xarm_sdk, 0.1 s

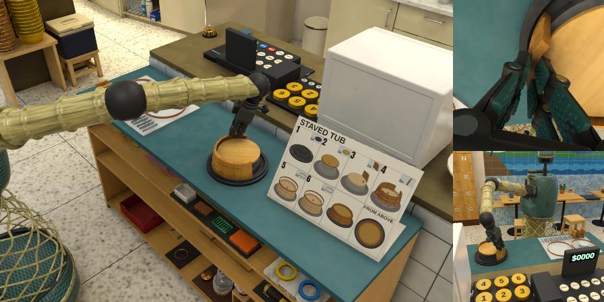R 795 -669 101, -7 33 -94, -80 -58 -14, 9. Camera -227 -1496 1052, 59 51 -62, 65 -76 0
arm.set_servo_cartesian([795.3, -669.5, 100.6, -171.7, 17.8, -51.8])
arm.set_gripper_position(72)

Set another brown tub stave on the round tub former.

arm.set_servo_cartesian([795.3, -670.0, 100.5, -172.0, 17.7, -51.9])
arm.set_gripper_position(0)
